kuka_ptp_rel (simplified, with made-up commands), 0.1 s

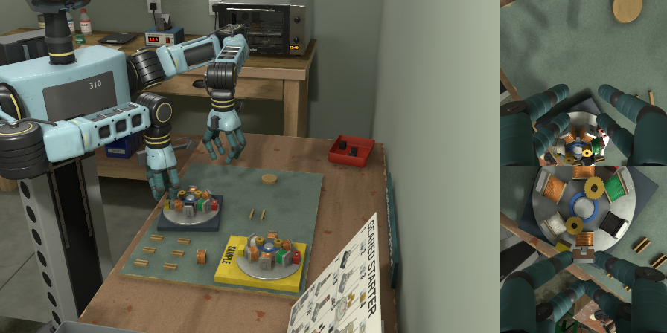R joints 93 13 -90 105 -87 89 -69, 365 40 98, 0 1 -100, 94 -33 -1, 18, tips 19 -17 130, 19 17 130, -19 6 130, -19 -3 131. L joints 120 70 -114 129 -79 87 66, 373 247 129, 0 0 -100, 99 17 0, 30, tips 18 23 131, 19 -23 131, -19 -23 131, -19 23 131. Torso joints 669. Base. Camera 1252 -618 733, -60 66 -46, 74 67 -1

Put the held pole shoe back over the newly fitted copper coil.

R: PTP_REL {A1 -0.02, A2 0.08, A3 -0.02, A4 0.03, A5 -0.02, A6 -0.02, A7 -0.05}
R: GRIP(3.1)
L: PTP_REL {A1 -0.04, A2 -0.09, A3 0.04, A4 -0.04, A5 0.02, A6 -0.02, A7 0.05}
L: GRIP(29.3)
